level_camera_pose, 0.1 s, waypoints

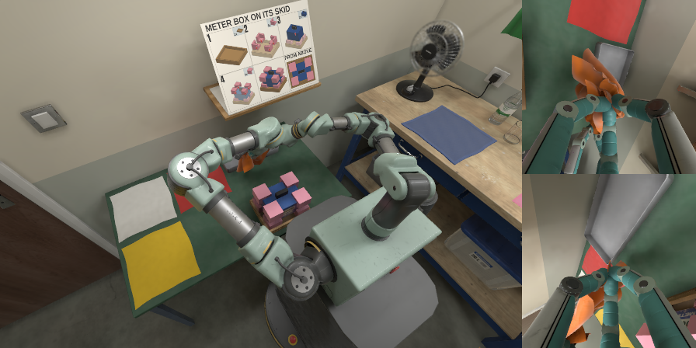R 41 787 745, -63 71 30, 32 60 -74, 0, tips 0 -7 148, 8 3 149, 1 3 143. L -50 721 654, -32 82 48, -89 -44 15, 0, tips 0 12 145, 4 -3 142, -7 -3 143. Base. Camera 993, 0 81 59, 100 0 0
R510697436437571530532560426000t500500500i500500500m500500500 L488680414468582548411456515000t500500500i500500500m500500500 B500500500

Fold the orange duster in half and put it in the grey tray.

R512695436441572536532562428042t500531479i463480466m525482476 L488680414466579550417449524017t500478486i478512481m524514480
